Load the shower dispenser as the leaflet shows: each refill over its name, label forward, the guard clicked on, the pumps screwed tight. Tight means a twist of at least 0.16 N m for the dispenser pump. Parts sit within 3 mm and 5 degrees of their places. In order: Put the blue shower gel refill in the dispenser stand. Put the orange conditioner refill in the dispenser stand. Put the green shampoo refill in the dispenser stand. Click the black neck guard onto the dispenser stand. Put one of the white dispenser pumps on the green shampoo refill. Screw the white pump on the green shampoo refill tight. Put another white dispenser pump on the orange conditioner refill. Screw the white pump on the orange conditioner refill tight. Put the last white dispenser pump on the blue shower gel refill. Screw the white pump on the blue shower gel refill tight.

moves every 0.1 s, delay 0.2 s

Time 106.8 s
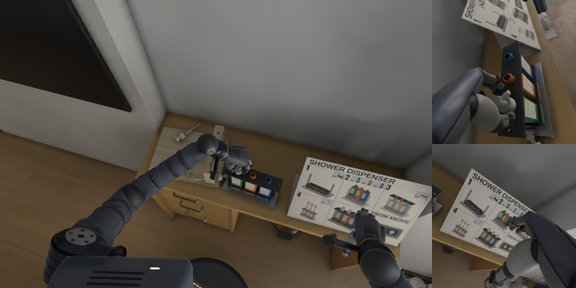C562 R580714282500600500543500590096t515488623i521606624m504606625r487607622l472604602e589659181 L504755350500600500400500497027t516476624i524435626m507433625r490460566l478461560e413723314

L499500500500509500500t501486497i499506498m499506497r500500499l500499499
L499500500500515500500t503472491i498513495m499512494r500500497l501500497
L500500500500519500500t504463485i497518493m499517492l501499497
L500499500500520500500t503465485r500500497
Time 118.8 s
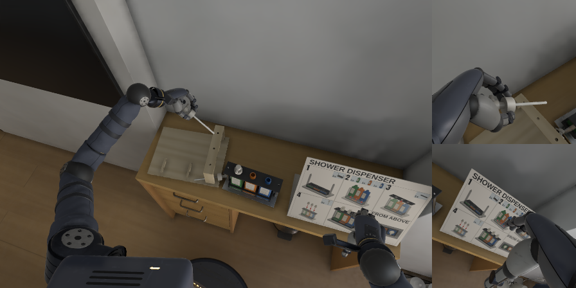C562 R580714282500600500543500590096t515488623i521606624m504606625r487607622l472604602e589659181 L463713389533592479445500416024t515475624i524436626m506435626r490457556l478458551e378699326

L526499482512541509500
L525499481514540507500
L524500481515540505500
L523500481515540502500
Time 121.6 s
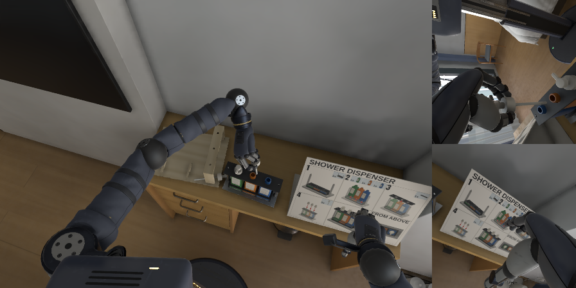C562 R580714282500600500543500590096t515488623i521606624m504606625r487607622l472604602e589659181 L517723345553581476541501591024t515475624i524436626m506435626r490457556l478458551e438686336

L500498500501510503500
L500499500501510503500
L501501498501511503500e527479492
L502500499501510503500e528473490
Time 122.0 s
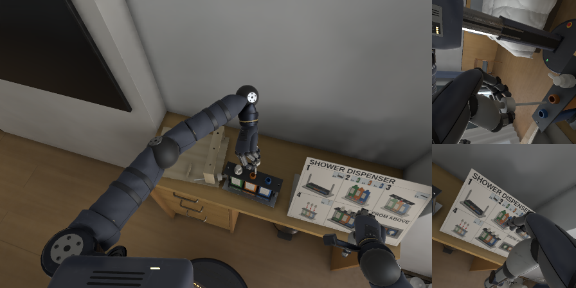C562 R580714282500600500543500590096t515488623i521606624m504606625r487607622l472604602e589659181 L517722345546583469555501584024t515475624i524436626m506435626r490457556l478458551e448679334

L500499502502507502500
Le511490496
hold
hold
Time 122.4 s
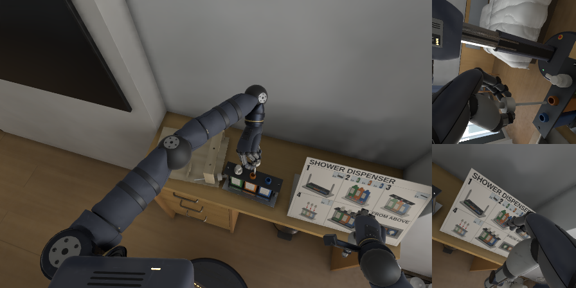C562 R580714282500600500543500590096t515488623i521606624m504606625r487607622l472604602e589659181 L517722344539585465565502576024t515475624i524436626m506435626r490457556l478458551e458671329

hold
hold
L500501499501495502500
L500502499501489503500
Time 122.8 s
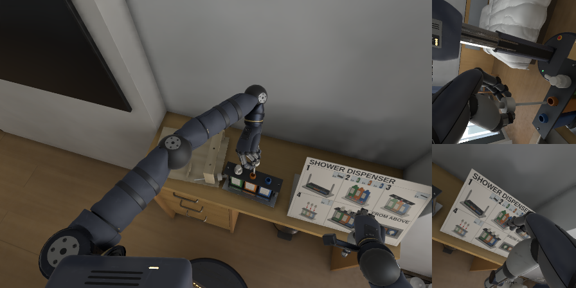C562 R580714282500600500543500590096t515488623i521606624m504606625r487607622l472604602e589659181 L517723345539585465565502576024t515475624i524436626m506435626r490457556l478458551e459669329

L498503500500484502500
L497504499500482500500
L497506498500482499500
L499509498499483499500e468505511
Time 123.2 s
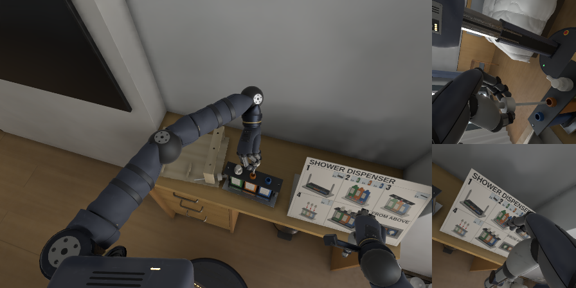C562 R580714282500600500543500590096t515488623i521606624m504606625r487607622l472604602e589659181 L517724345541587473551503586024t515475624i524436626m506435626r490457556l478458551e451670334

L500515498499485500500e478508507
L500521498500488500500
L500528499500493499500
L499532500t500486496i499508497m499507497
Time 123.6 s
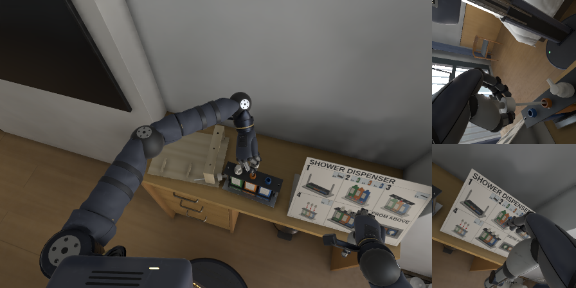C562 R580714282500600500543500590096t515488623i521606624m504606625r487607622l472604602e589659181 L517729344546587483529503596024t515475624i524436626m506435626r490457556l478458551e438674339

L500533500
L500532500
L500528500t501487497i499506498m500505498
L500524500t502489498i499505499m500504499e509508494
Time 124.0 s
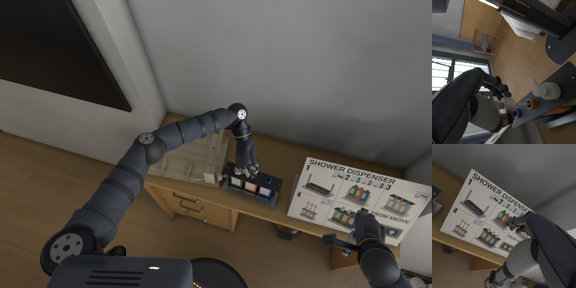C562 R580714282500600500543500590096t515488623i521606624m504606625r487607622l472604602e589659181 L517742344548586485525503597024t514475624i524437625m506436625r490457556l478458551e438681338

L499518500
L499512500
L499506500t501490498m500505498
hold
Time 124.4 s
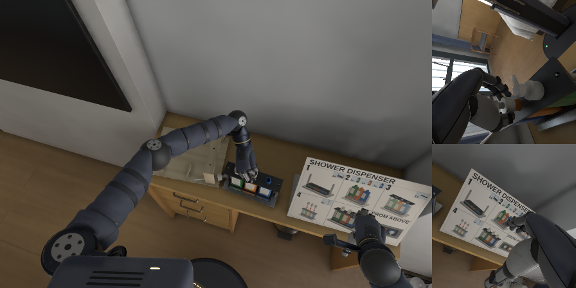C562 R580714282500600500543500590096t515488623i521606624m504606625r487607622l472604602e589659181 L517752344548586485526503597024t515475624i524436626m506435626r490457556l478458551e441685335

hold
Lt501492499i499505499m500504499
L500499499500499500500t500497500i500502500m500501500
Lt500501500i500499500m500499500
L500500500500500500500t500502500i500497500m500498500
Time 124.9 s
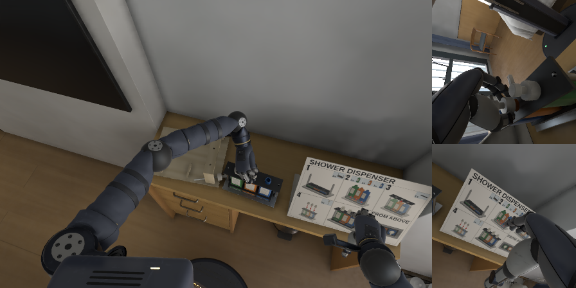C562 R580714282500600500543500590096t515488623i521606624m504606625r487607622l472604602e589659181 L517753344548587485525503597025t515475624i524436626m506435625r490457556l478458551e442686334

Lt500503500i500496500m500496500
L500499500500499501500t500504500i500495500m500495500
L498492500500493502500t500507500i500489500m500491500r500502504l501502502
L496485500501484503500t500504499i500491499r500501504l500501503
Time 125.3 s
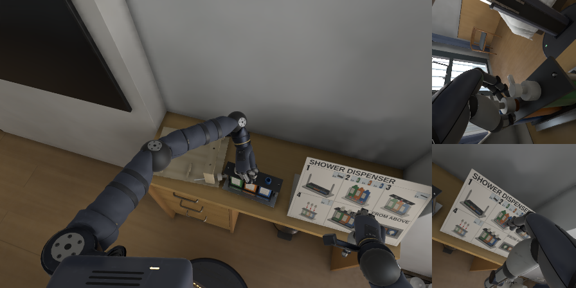C562 R580714282500600500543500590096t515488623i521606624m504606625r487607622l472604602e589659181 L517753344548587485525503597030t515478625i524433626m506433626r490457556l478458551e441686334

L496485499501470506500r500502507l500502505
L499488498499459509500i499499500l500501503e455487513
L502490497497453510500m501500499r499500504e463481511
L504490498496452509500t500500501r500500502l501500502
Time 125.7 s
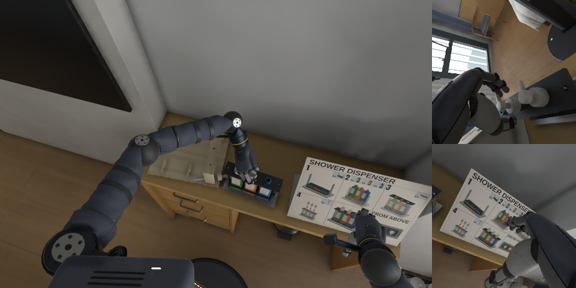C562 R580714282500600500543500590096t515488623i521606624m504606625r487607622l472604602e589659181 L516749344545589498501502600044t515483624i524423625m506424626r490459560l478460554e430684339

L505492498495454508500m500503499r500500502
L506494499494457506500i500502499e496464507
L505496501494462505500r500500501l500500502
L503499501494469504500
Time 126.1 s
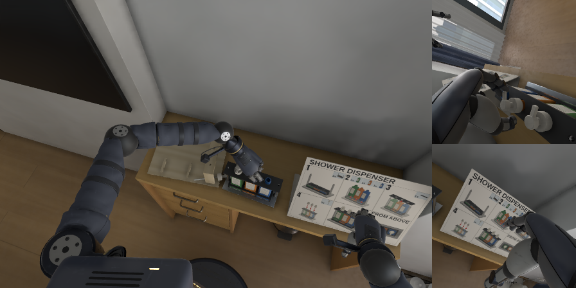C562 R580714282500600500543500590096t515488623i521606624m504606625r487607622l472604602e589659181 L516746344524595518437501578046t515483624i524422626m507423625r490460565l479460557e418676343

L503501499494472502500
L503502499494473502500e524460497
L502502499495477502500i500499500
L501502500496481501500e528467492
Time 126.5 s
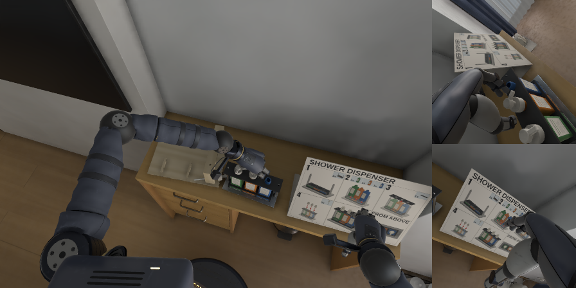C562 R580714282500600500543500590096t515488623i521606624m504606625r487607622l472604602e589660181 L517745344509598518408501539044t515483625i524424625m506424625r490460566l479460559e422660344

L500502499496483501500e512488496
L501502500495482500500
L500502501496482500500e484527506
L500503502495477500500e478541507
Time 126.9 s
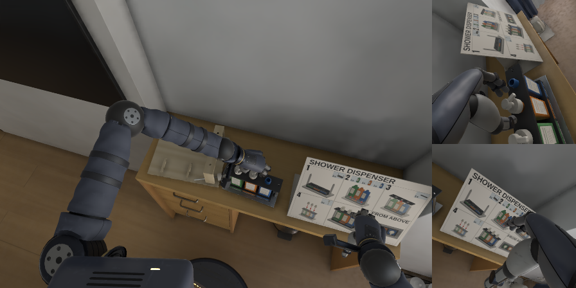C562 R580714282500600500543500590096t515488623i521606624m504606625r487607622l472604602e589659181 L518746343502599514401501510044t515483625i524424625m506424625r490460566l479460559e431647342

L500505502492465499500
L500510502492462498500
L501513502496474498500
L501514500498488499500
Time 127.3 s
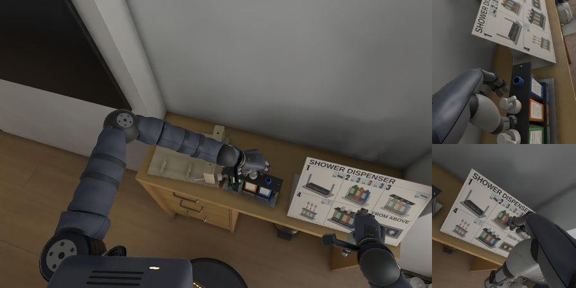C562 R580714282500600500543500590096t515488623i521606624m504606625r487607622l472604602e589660181 L518748344499600504404500473044t515483625i524424625m506424625r490460566l479460559e424662344

L501508500499496499500
L500502500
hold
hold
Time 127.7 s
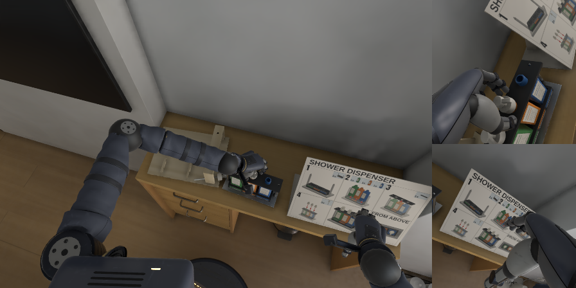C562 R580714282500600500543500590096t515488623i521606624m504606625r487607622l472604602e589660181 L518752344500600499413500450044t515483625i524424625m506424625r490460566l479460559e423671343

Lt500494499i500504500m500505500
hold
L500500500500499500500t500495500i500504500m500505500
Lt500497500i500504500m500505500
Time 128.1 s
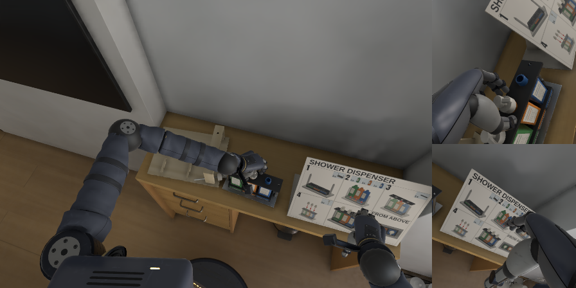C562 R580714282500600500543500590096t515488623i521606624m504606625r487607622l472604602e589660181 L518752344500600500413500450042t515482625i524424625m506425625r490460566l479460559e423671343

Lt500497500i500504500m500505500
Lt500496500i500504500m500505500
Li500504500m500505500
Lt500501500i500504500m500499500
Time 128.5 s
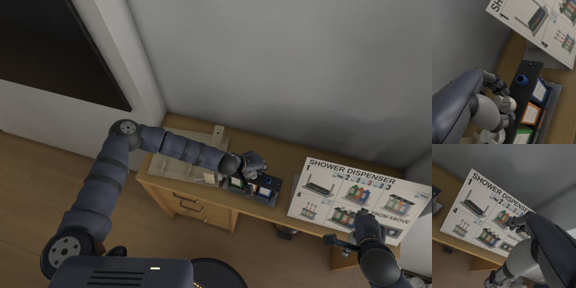C562 R580714282500600500543500590096t515488623i521606624m504606625r487607622l472604602e589660181 L518752344500600500414500449030t515476624i524430625m506432625r490460566l479460559e423671343

L500498500500499500500i500504501m500499500
L500497500i500504500
L500496500500499500500t501495499i500501499m500504499
L499496500500497500500t501489498i499503498m500506498r500500497l500500498
